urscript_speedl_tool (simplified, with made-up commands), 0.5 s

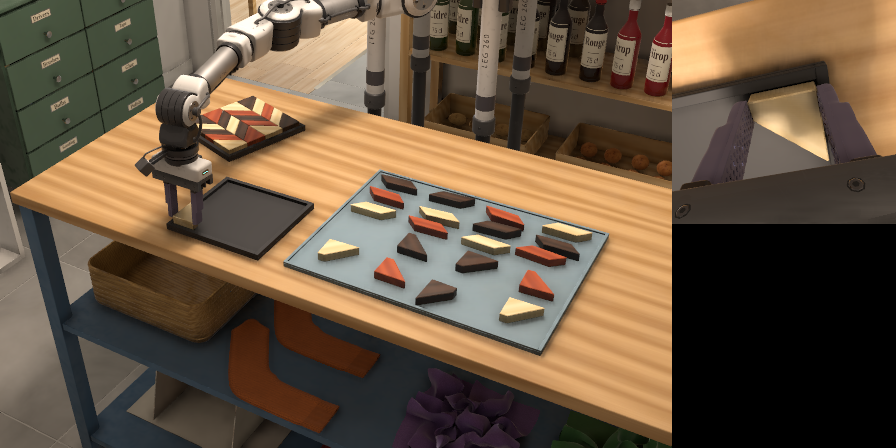R -315 969 1460, -4 100 -7, -87 0 50, 48. Base. Camera 1009, -1 56 83, 100 2 0

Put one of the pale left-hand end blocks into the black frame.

speedl(in_tool([0.000, 0.001, 0.013, 0.00, 0.00, 0.00]), a=5)
rq_move(167)
set_base([0.000, 0.000, 0.000])
